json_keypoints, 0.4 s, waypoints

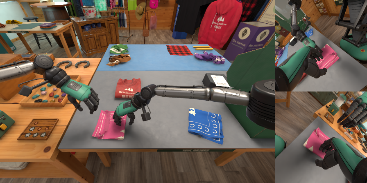R 454 63 20, -1 3 -100, 0 100 3, 36, tips 15 21 125, 21 72 125, 4 73 126, -13 73 121, -28 75 109. L 452 222 123, 0 0 -100, 19 98 0, 36, tips 15 -21 124, 21 -73 125, 4 -72 125, -12 -73 121, -28 -75 109. Base. Head 0 35. Camera 138 0 512, 74 0 -67, 0 -100 0
{"right": {"points": [454.7, 59.6, 140.1, 453.7, 35.0, 19.3, 453.5, 90.9, 20.9], "thumb": [15.3, 21.4, 124.6], "index": [21.3, 72.0, 125.3], "middle": [3.8, 72.6, 125.7], "ring": [-12.7, 73.1, 121.4], "little": [-27.5, 75.2, 109.5]}, "left": {"points": [451.9, 222.3, 243.1, 457.4, 249.3, 123.0, 446.5, 194.1, 123.2], "thumb": [15.1, -21.1, 124.2], "index": [21.0, -72.5, 125.3], "middle": [3.9, -72.3, 124.9], "ring": [-12.3, -73.0, 121.5], "little": [-27.9, -75.0, 109.1]}, "base": [0.0, 0.0, 0.000], "head": [0.002, 0.619]}

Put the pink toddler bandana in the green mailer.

{"right": {"points": [454.8, 59.9, 132.8, 454.0, 35.6, 12.1, 453.7, 90.9, 13.6], "thumb": [15.4, 21.4, 124.7], "index": [21.3, 70.9, 125.0], "middle": [3.8, 72.0, 125.3], "ring": [-12.7, 73.6, 121.4], "little": [-27.4, 74.8, 109.4]}, "left": {"points": [452.2, 222.3, 243.2, 457.8, 249.7, 123.1, 446.6, 193.9, 123.3], "thumb": [15.3, -20.9, 124.3], "index": [21.0, -72.0, 125.5], "middle": [3.9, -72.7, 125.4], "ring": [-12.4, -73.4, 121.5], "little": [-27.8, -74.9, 109.1]}, "base": [0.1, 0.0, 0.000]}
